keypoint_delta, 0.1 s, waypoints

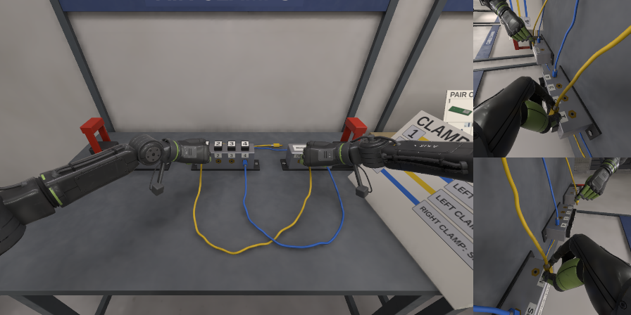R 243 437 554, 2 64 77, -100 2 1, 5, tips 16 32 124, 16 59 125, 7 45 63, -10 42 56, -22 42 51. L -119 428 557, 0 64 77, -100 0 -1, 3, tips 16 -35 124, 16 -60 125, 7 -45 63, -10 -43 56, -22 -42 50. Base. Head 0 37. Camera 532, 0 61 79, 100 0 0

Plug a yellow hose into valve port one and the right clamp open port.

R499491505493501500502500500t500512497i502489496m500500500r500501500l501499502 L502500501501500498492501499t501490497i501510496m500500500r500500500l501500501 B500500500 E496501
